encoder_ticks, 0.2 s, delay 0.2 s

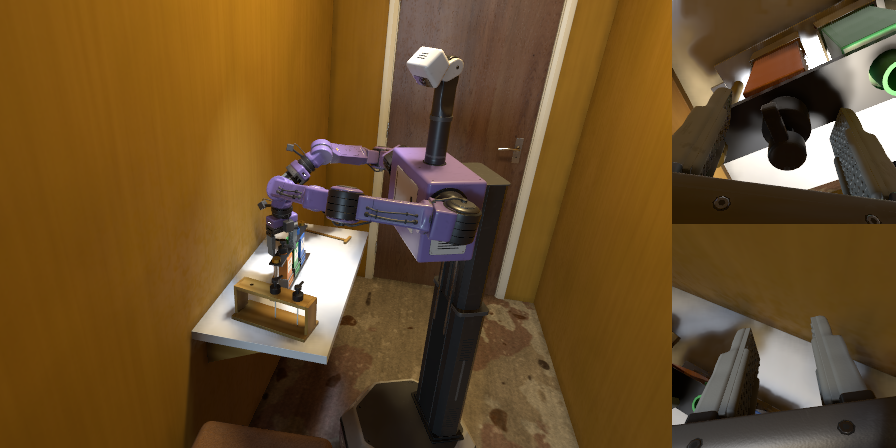R joints 146 108 39 137 42 66 11, 492 -328 279, 77 16 -61, 20 -98 -1, 40. L joints 96 -10 72 62 78 91 -16, 489 -130 146, -1 0 -100, -85 -53 1, 74. Torso joints 810. Base. Camera 581 1222 879, -18 -89 -43, -98 17 5
3712,3276,2493,3610,2524,2797,2175,40,3144,1932,2867,2755,2939,3083,1871,74,810,0,0,2048

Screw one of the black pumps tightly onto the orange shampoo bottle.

3711,3276,2491,3610,2522,2795,2176,40,3146,1932,2862,2757,2946,3075,2236,74,811,0,0,2048
